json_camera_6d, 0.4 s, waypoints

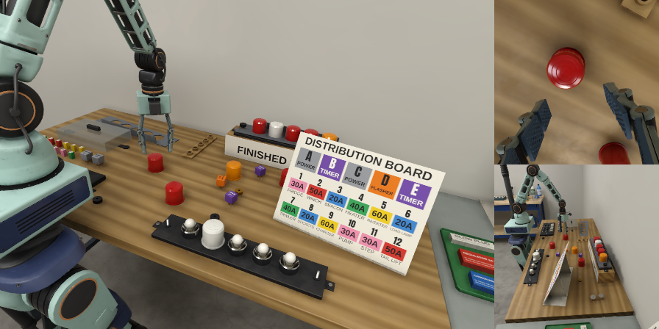R -300 -60 983, -8 87 48, 94 -10 33, 70. Base. Camera 558, 8 -87 -49
{"arm": {"position": [-0.300, -0.060, 0.983], "rotation": [-0.339, -0.475, 0.812, 0.937, -0.099, 0.334], "gripper": 0.070}, "base": [0.000, 0.000, 0.000]}

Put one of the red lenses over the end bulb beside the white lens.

{"arm": {"position": [-0.318, -0.068, 1.009], "rotation": [-0.340, -0.481, 0.808, 0.937, -0.100, 0.335], "gripper": 0.070}, "base": [0.000, 0.000, 0.000]}
